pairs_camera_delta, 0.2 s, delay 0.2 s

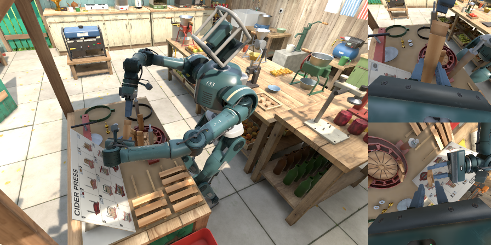R -252 -40 857, -13 97 19, 7 20 -98, 27. L -267 77 871, -6 -21 98, 99 14 9, 29. Base. Camera 846, 5 -77 -64

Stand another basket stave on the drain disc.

R: position x=-3 y=+24 z=+4 rotation rx=+0.4 ry=+0.0 rz=+0.8 | L: position x=+0 y=+0 z=+0 grip=-9 | base forward=+0 left=+0 turn_left=+0.0
